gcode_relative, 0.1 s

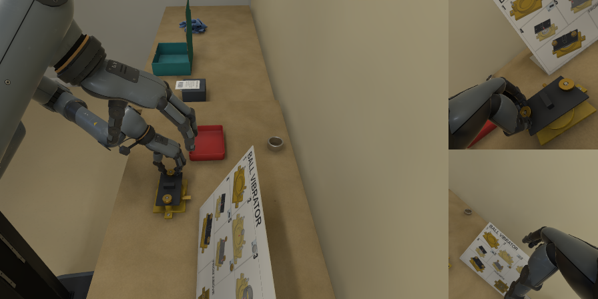R 482 -148 474, 0 0 -100, 100 0 0, 96, tips 17 -13 122, 29 106 123, 6 107 125, -18 107 121. L 460 163 66, -1 -2 -100, -100 9 1, 19, tips 17 -28 124, 25 -65 125, 6 -63 124, -13 -42 57. Base. Camera 553 -529 778, 9 73 -68, 99 -12 -1

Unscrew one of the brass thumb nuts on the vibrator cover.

T2 G91 G1 X-0.5 Y0.2 Z0.3 A-0.2 B0.1 C6.9 S4.6
T2 M100 (thumb) -0.5 3.5 1.2
T2 M100 (index) 0.4 -1.8 0.6
T2 M100 (middle) 0.0 -1.8 1.5
